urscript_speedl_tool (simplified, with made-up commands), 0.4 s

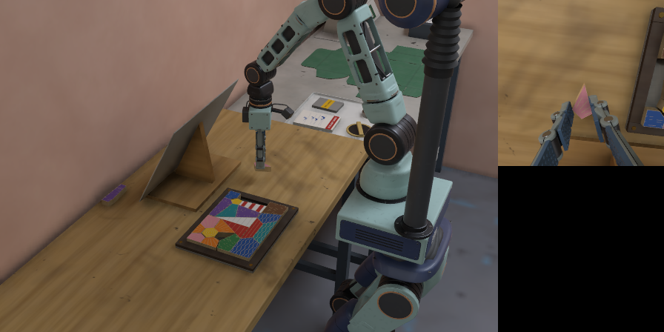R 26 1013 1631, 0 100 1, -8 1 -100, 28. Base. Camera 1086, 0 54 84, 100 1 0

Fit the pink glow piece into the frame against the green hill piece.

speedl(in_tool([-0.067, 0.233, -0.001, 0.00, 0.00, -0.60]), a=5)
rq_move(215)
set_base([0.000, 0.000, 0.000])
